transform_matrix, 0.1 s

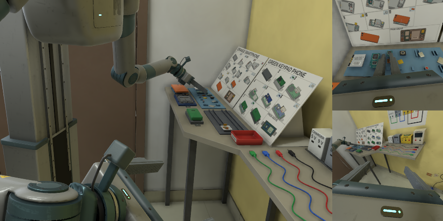R 408 -354 165, 41 85 -34, 77 -52 -36, 128. L 316 838 38, 72 39 -57, 47 -88 0, 15. Base. Camera 478 -790 470, -21 92 -33, 97 24 4
right matrix: 0.486 0.772 0.409 0.408 0.115 -0.520 0.846 -0.354 0.866 -0.364 -0.342 0.165; gripper: 0.128
left matrix: 0.507 0.471 0.722 0.316 0.269 -0.882 0.386 0.838 0.819 -0.001 -0.574 0.038; gripper: 0.015
base: 0.000 0.000 0.000

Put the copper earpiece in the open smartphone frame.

right matrix: 0.485 0.773 0.409 0.408 0.115 -0.520 0.846 -0.354 0.867 -0.364 -0.342 0.165
left matrix: 0.510 0.463 0.725 0.316 0.265 -0.886 0.380 0.837 0.819 -0.002 -0.574 0.032
